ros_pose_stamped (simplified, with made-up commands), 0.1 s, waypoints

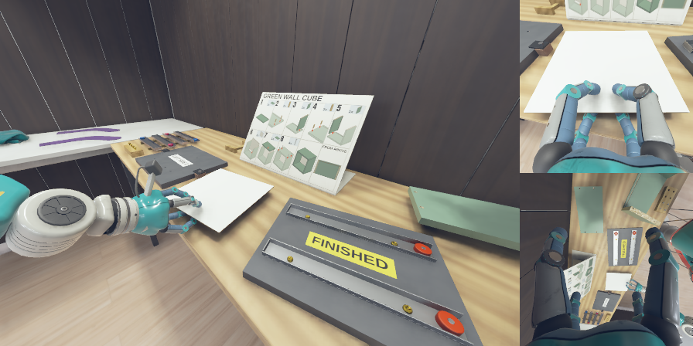R 308 -454 529, 0 0 -100, 0 100 0, 126, tips 0 -73 123, 72 0 123, 0 72 123, -72 0 123. L 529 47 31, 58 -67 -46, -32 -71 62, 27, tips 0 20 123, 20 0 123, 0 -20 123, -20 0 123. Base. Head -15 26. Camera 165 -23 290, 87 -23 -45, -26 -97 0
right_pose: {position: {x: 0.3081, y: -0.4536, z: 0.5295}, orientation: {x: 0.000, y: -1.000, z: 0.001, w: 0.000}}
right_gripper: {position: 0.1261}
right_thumb: {thumb_x: 0.0000, thumb_y: -0.0726, thumb_z: 0.1232}
right_index: {index_x: 0.0724, index_y: 0.0000, index_z: 0.1233}
right_middle: {middle_x: 0.0000, middle_y: 0.0724, middle_z: 0.1233}
right_ring: {ring_x: -0.0725, ring_y: 0.0000, ring_z: 0.1232}
left_pose: {position: {x: 0.5292, y: 0.0473, z: 0.0312}, orientation: {x: 0.855, y: -0.032, z: 0.356, w: 0.376}}
left_gripper: {position: 0.0273}
left_thumb: {thumb_x: 0.0000, thumb_y: 0.0203, thumb_z: 0.1233}
left_index: {index_x: 0.0203, index_y: 0.0000, index_z: 0.1230}
left_middle: {middle_x: 0.0000, middle_y: -0.0204, middle_z: 0.1232}
left_ring: {ring_x: -0.0203, ring_y: 0.0000, ring_z: 0.1233}
base: {forward: 0.0000, left: 0.0000, turn_left: 0.000}
head: {pan: -0.260, tilt: 0.461}

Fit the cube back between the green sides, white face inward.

right_pose: {position: {x: 0.3083, y: -0.4534, z: 0.5289}, orientation: {x: 0.000, y: -1.000, z: 0.000, w: 0.000}}
right_index: {index_x: 0.0723, index_y: 0.0000, index_z: 0.1233}
right_middle: {middle_x: 0.0000, middle_y: 0.0723, middle_z: 0.1233}
right_ring: {ring_x: -0.0723, ring_y: 0.0000, ring_z: 0.1233}
left_pose: {position: {x: 0.5292, y: 0.0476, z: 0.0312}, orientation: {x: 0.855, y: -0.032, z: 0.356, w: 0.376}}
left_gripper: {position: 0.0212}
left_thumb: {thumb_x: 0.0000, thumb_y: 0.0153, thumb_z: 0.1233}
left_index: {index_x: 0.0163, index_y: 0.0000, index_z: 0.1230}
left_middle: {middle_x: 0.0000, middle_y: -0.0164, middle_z: 0.1232}
left_ring: {ring_x: -0.0153, ring_y: 0.0000, ring_z: 0.1233}
base: {forward: -0.0004, left: 0.0001, turn_left: -0.001}
head: {pan: -0.274, tilt: 0.460}
